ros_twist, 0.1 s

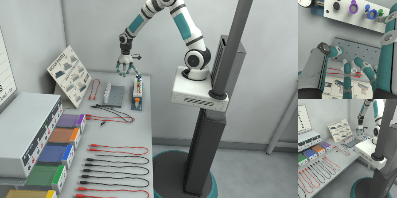R 519 -183 148, -1 0 -100, 46 89 0, 34, tips 0 -25 146, 110 -36 132, 15 20 147, -15 20 146, -112 -36 130. Base. Camera 143 1178 843, 12 -84 -53, -98 -19 9

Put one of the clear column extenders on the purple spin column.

twist: {linear: {x: 0.173, y: 0.062, z: -0.039}, angular: {x: -0.01, y: 0.05, z: -1.32}}
gripper: {position: 0.034}
thumb: {thumb_x: 0.000, thumb_y: 0.000, thumb_z: 0.000}
index: {index_x: 0.000, index_y: 0.000, index_z: 0.000}
middle: {middle_x: 0.000, middle_y: 0.000, middle_z: 0.000}
ring: {ring_x: 0.000, ring_y: 0.000, ring_z: 0.000}
little: {little_x: 0.000, little_y: 0.000, little_z: 0.000}
cmd_vel: {linear: {x: 0.000, y: 0.000}, angular: {z: 0.00}}
